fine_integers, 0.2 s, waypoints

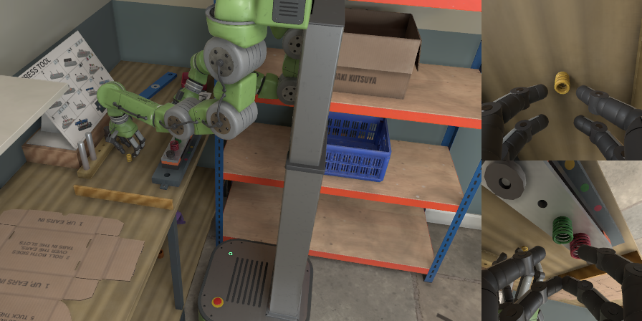R 344 -75 127, 33 46 -82, -81 59 0, 32, tips 18 -24 146, 18 24 146, -18 6 146, -18 -6 146. L 500 -37 42, -4 -19 -98, 98 -20 0, 28, tips 18 22 146, 18 -22 146, -18 -22 147, -18 22 147. Base. Camera -97 1131 985, 13 -78 -62, -98 -19 3
34446,-7525,12694,-11702,22986,3718,3233,1836,-2387,14639,1842,2446,14612,-1842,559,14557,-1842,-572,14553,49996,-3693,4210,23286,19054,-2377,2843,1840,2203,14633,1842,-2240,14650,-1842,-2215,14684,-1842,2176,14691,0,0,0

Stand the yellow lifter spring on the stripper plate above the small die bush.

34461,-7523,12692,-11701,22987,3721,3278,1836,-2410,14645,1842,2415,14634,-1842,-535,14025,-1842,521,14023,49992,-3706,2941,23283,19051,-2375,2114,1840,1803,14633,1842,-1740,14650,-1842,-1615,14684,-1842,1576,14691,-3,-1,0
